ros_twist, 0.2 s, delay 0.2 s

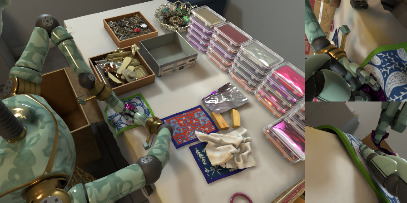R 404 84 709, -3 39 -92, -22 90 38, 26, tips 47 87 62, 22 121 80, 3 130 82. L 362 107 790, 45 14 -88, -31 95 0, 0, tips 12 -29 105, 14 -40 105, 6 -37 57. Camera 192 -335 1476, 34 50 -79, 87 -50 6

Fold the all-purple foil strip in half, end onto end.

right_twist: {linear: {x: 0.000, y: 0.000, z: 0.000}, angular: {x: 0.00, y: 0.00, z: 0.00}}
right_gripper: {position: 0.022}
right_thumb: {thumb_x: 0.000, thumb_y: 0.000, thumb_z: 0.000}
right_index: {index_x: 0.006, index_y: -0.004, index_z: 0.006}
right_middle: {middle_x: 0.007, middle_y: -0.004, middle_z: 0.007}
left_twist: {linear: {x: 0.000, y: 0.000, z: 0.000}, angular: {x: 0.00, y: 0.00, z: 0.00}}
left_gripper: {position: 0.019}
left_thumb: {thumb_x: 0.000, thumb_y: 0.000, thumb_z: 0.000}
left_index: {index_x: -0.002, index_y: -0.001, index_z: -0.002}
left_middle: {middle_x: 0.000, middle_y: 0.000, middle_z: 0.000}
